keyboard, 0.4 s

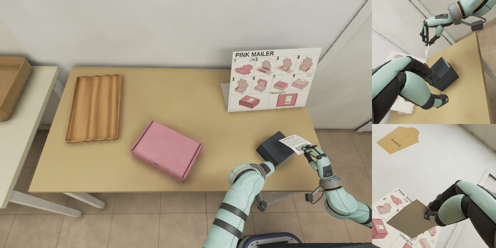R 468 696 296, -26 43 87, -12 -90 41, 0, tips 12 33 104, 18 40 105, 3 43 105. L 289 704 204, 14 99 10, -79 17 -58, 30, tips 13 -18 104, 17 -60 105, 4 -61 105. Base. Camera 897, 3 87 49, 100 -4 0

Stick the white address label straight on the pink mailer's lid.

R> a1 L> a1 B -8 50 -2.4
